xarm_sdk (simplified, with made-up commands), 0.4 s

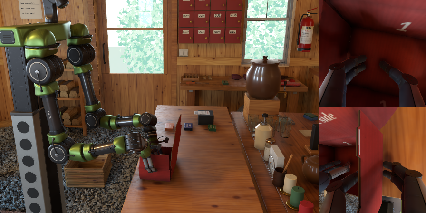R 524 -108 903, 32 30 -90, 2 -95 -31, 36, tips 0 -23 143, 12 31 146, -12 29 146. L 537 50 843, 28 11 -95, 4 -99 -11, 30, tips 0 24 145, 12 -22 146, -12 -23 146. Base. Camera 716 -1503 1650, -11 95 -30, 99 11 -1
right.set_servo_cartesian([524.3, -107.9, 903.2, -160.7, -17.9, -5.0])
right.set_gripper_position(241)
right.move_thumb(0.0, -22.8, 143.4)
right.move_index(11.5, 31.0, 146.2)
right.move_middle(-11.5, 29.2, 146.3)
left.set_servo_cartesian([536.7, 49.5, 843.0, -173.7, -16.1, 0.5])
left.set_gripper_position(200)
left.move_thumb(0.0, 24.0, 145.5)
left.move_index(11.5, -22.4, 146.4)
left.move_middle(-11.5, -23.0, 146.3)
base.move(0.0, 0.0, 0.0)

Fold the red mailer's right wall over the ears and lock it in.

right.set_servo_cartesian([525.1, -178.7, 946.5, -141.4, -20.2, -10.4])
right.set_gripper_position(328)
right.move_thumb(0.0, -33.4, 145.8)
right.move_index(11.5, 31.2, 146.6)
right.move_middle(-11.5, 32.7, 146.5)
left.set_servo_cartesian([534.5, 51.0, 825.5, -171.9, -15.2, 0.1])
left.set_gripper_position(347)
left.move_thumb(0.0, 45.3, 149.2)
left.move_index(11.5, -22.2, 145.9)
left.move_middle(-11.5, -22.7, 146.5)
base.move(-0.1, 0.0, 0.0)
